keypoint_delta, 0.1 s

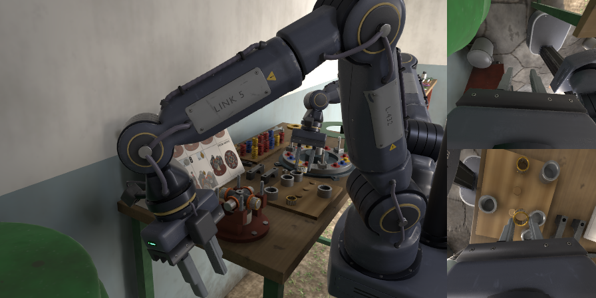R 269 440 1068, -18 94 -28, -95 -10 29, 30. L -19 349 416, 35 94 -1, 59 -21 78, 36. Base. Camera 1375, 0 34 94, 100 -1 0

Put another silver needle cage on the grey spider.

R489502496448478472512491470 L500500500 B500500500
